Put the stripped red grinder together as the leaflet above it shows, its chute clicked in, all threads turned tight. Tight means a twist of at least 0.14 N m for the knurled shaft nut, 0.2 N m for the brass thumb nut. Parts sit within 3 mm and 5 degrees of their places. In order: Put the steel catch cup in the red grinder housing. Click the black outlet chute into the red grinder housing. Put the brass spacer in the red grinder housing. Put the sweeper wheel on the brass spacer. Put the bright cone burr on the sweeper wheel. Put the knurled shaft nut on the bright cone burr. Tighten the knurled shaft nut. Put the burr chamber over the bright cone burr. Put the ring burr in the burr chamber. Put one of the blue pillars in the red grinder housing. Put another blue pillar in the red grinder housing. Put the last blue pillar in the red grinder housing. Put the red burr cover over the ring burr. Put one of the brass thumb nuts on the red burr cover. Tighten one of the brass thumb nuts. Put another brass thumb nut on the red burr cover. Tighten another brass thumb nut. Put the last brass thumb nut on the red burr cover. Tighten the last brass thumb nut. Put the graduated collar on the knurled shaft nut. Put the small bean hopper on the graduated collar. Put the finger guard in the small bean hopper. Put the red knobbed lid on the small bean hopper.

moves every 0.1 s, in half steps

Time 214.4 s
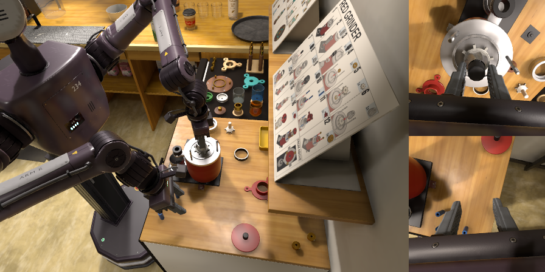C549 R469668333537593505514500401047e381594290 L483670390500600500479500598031e456574457

L498498501500408500500
L499500503500392500500
L499500503500392500500
L498498501500390500500
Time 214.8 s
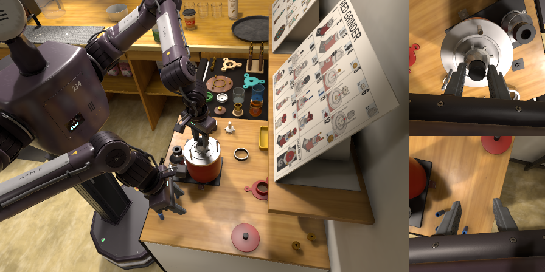C549 R470668333537593505514500401047e381594290 L483670390500600500418500557031e460579459

L496498501500390500500
L496500501499392498500e510516498
L498500501501392497500e501500493
L498498501500390500500
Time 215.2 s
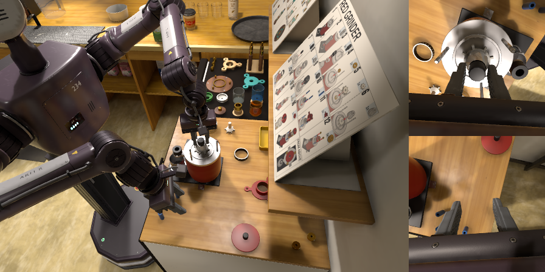C549 R469668333537593505514500401047e381594290 L483671390500600500402500478031e461581459

L498498501500390500500e502502495
L499500503500390500500e499498492
L496498501500392500500e497496493
L496498501500392500500e500500496
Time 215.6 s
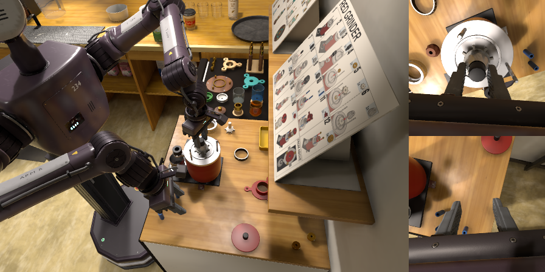C549 R469668333537593505514500401047e381594290 L483670390500600500450500413031e461581459

L498498501499390498500e502504495
L499500503499390498500e501502493
L499500503500392500500
L498498501500392500500e501500493
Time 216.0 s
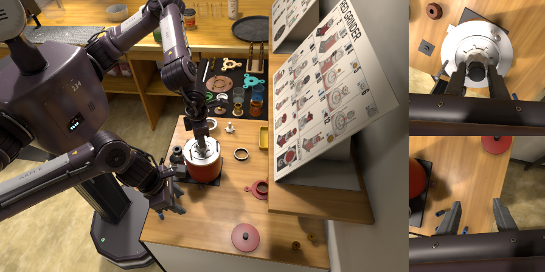C549 R469668333537593505514500401047e381594290 L483670390500600500530500405031e462582460

L496500501500390500500e499498492
L496498501500390500500e500500494
L497498503500390500500e502504495
L499498503500390500500e500498494
